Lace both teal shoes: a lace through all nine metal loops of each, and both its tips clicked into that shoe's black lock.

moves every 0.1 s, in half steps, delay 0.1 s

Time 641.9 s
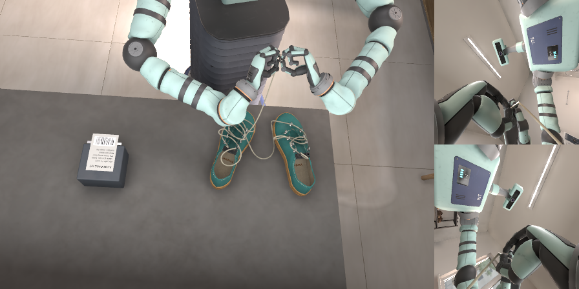C567 R554686393589512545488413547002t515528590i516547592m505537558e459691399 L554684391404517521504586450000t515468590i516457591m505463553e634684428

R471494489502500500500t500498500m500500504
R473494493507508507500 L502502500499490494500
R476494500514516515500m500500502 L503506496500476486500e534484516
R477496504517520519500 L503508496499470484500
R479496505519522521500 L504510499499470484500
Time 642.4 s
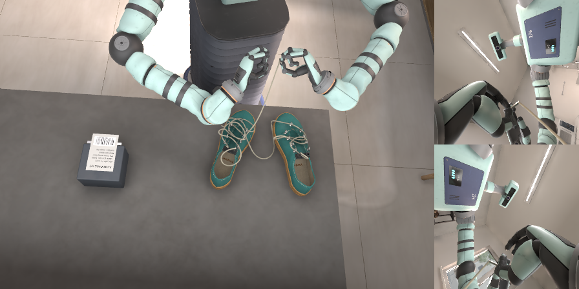C567 R547685391591517537501408540007t515526590i515553591m505537562e449688403 L554686389403525507518585451000t515468590i516457591m505462553e641681431

R477496502519522521500 L505510497499468482500
R478496500519522519500 L503508494499468482500
R478496500519522519500 L503508494499470484500
R480496501517522521500 L503510494499470484500
R482498499517522521500 L501510494499468482500
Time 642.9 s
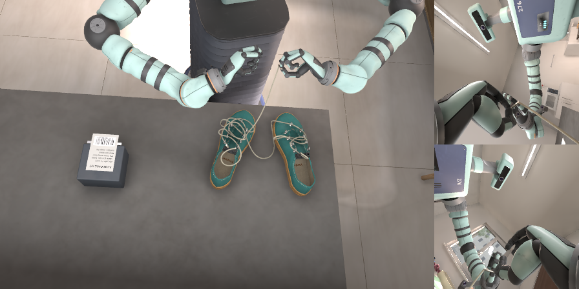C567 R541686390593531521527406520007t515526590i515553591m505537562e434681411 L555690386411540479545580460000t515468590i516457591m505462553e651678438

R484500497519522519500 L501510496499468482500
R489502496519522519500 L501510496499470484500
R493504495519522521500 L501510494499470484500
R497508491519522521500 L501510492499468482500
R502510490517522521500 L499510494499468482500
